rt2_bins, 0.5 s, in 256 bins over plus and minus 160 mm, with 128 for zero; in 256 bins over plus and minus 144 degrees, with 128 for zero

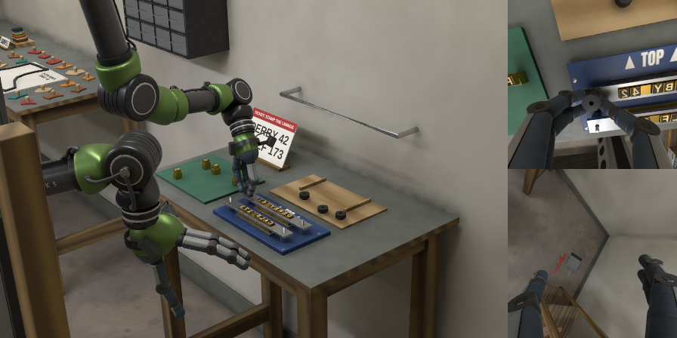R 360 -231 230, 67 -2 -74, 74 -2 67, 126, tips 0 -75 146, 12 74 147, -12 74 147. L 346 496 47, 0 1 -100, 45 -89 -1, 16, tips 0 17 144, 12 -18 146, -12 -14 145. Base. Camera 548 -1251 888, -10 91 -41, 100 9 -4

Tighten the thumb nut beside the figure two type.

0 128 128 128 128 128 128 0 128 128 128 128 128 128 128 128 128 127 128 128 134 130 74 254 128 128 128 128 128 128 128 128 128 128 128 128
